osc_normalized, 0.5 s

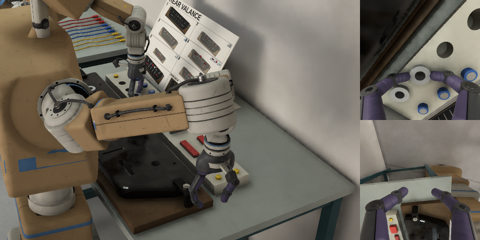R 339 -302 158, 0 0 -100, -100 1 0, 45, tips 0 -32 146, 0 30 146. L 401 480 10, 0 0 -100, 60 80 0, 33, tips 0 25 130, 0 -24 130. Base. Camera -155 -1245 1031, 33 78 -52, 93 -37 4

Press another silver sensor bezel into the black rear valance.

[0.000, 0.000, 0.000, 0.000, 0.000, 0.000, 0.28, 0.000, 0.000, 0.000, 0.000, 0.000, 0.000, -0.079, -0.235, 0.273, 0.030, -0.024, 0.000, 0.71, 0.000, 0.000, 0.000, 0.000, 0.000, 0.000, 0.000, 0.000, 0.000]
